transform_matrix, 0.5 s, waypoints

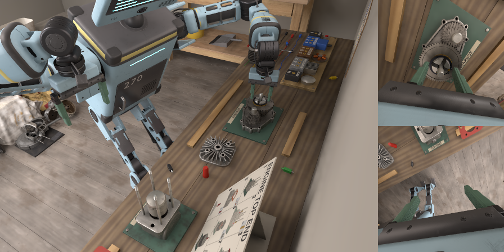R 318 -343 345, 0 0 -100, 0 -100 0, 110. L 498 295 111, 0 1 -100, -90 -43 0, 58. Base. Camera 943 -574 800, -53 52 -67, 73 68 -5
right matrix: 1.000 0.000 0.000 0.318 0.000 -1.000 0.001 -0.343 0.000 -0.001 -1.000 0.345; gripper: 0.110
left matrix: 0.429 -0.903 -0.004 0.498 -0.903 -0.429 0.010 0.295 -0.010 0.000 -1.000 0.111; gripper: 0.058
base: 0.000 0.000 0.000

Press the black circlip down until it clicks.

right matrix: 1.000 0.000 0.000 0.319 0.000 -1.000 0.000 -0.343 0.000 0.000 -1.000 0.345
left matrix: 0.974 -0.228 -0.009 0.498 -0.228 -0.974 0.010 0.295 -0.011 -0.008 -1.000 0.108; gripper: 0.049
